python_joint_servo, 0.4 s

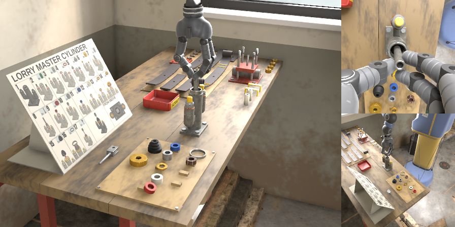R joints 121 29 -123 107 -69 24 4, 730 -159 199, -7 -2 -100, -93 36 6, 2, tips 0 -14 176, 15 15 178, -15 6 176. Torso joints 684. Base. Camera 775 1106 629, 2 -91 -41, -100 -3 2
arm.servo_j([2.109, 0.513, -2.155, 1.869, -1.196, 0.414, 0.078])
arm.gripper.move(0.002)
arm.move_thumb(0.000, -0.014, 0.176)
arm.move_index(0.015, 0.015, 0.178)
arm.move_middle(-0.015, 0.006, 0.176)
torso.move(0.684)
base.move(0.000, 0.000, 0.000)

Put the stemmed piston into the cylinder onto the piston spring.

arm.servo_j([2.070, 0.512, -2.166, 1.871, -1.172, 0.374, 0.086])
arm.gripper.move(0.000)
arm.move_thumb(0.000, -0.008, 0.174)
arm.move_index(0.015, 0.006, 0.175)
